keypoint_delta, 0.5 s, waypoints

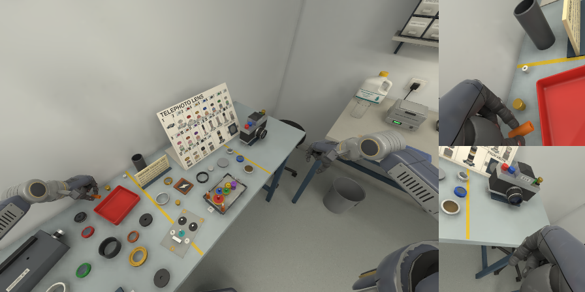R 346 510 410, 0 100 0, -28 0 96, 25, tips 15 19 124, 15 74 126, 6 44 74, -10 41 66, -22 39 59. L -503 641 360, 0 100 0, -7 0 -100, 1, tips 15 -35 125, 16 -58 126, 6 -44 68, -10 -41 60, -22 -40 54. Base. Camera 701, 0 71 71, 100 0 0

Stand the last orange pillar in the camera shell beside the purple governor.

R500500500502500495499500504t500500500i500500500m500500500r500500500l500500500 L615457468499501504503501495t501494498i501506498m500500500r500500500l500500500 B500500500
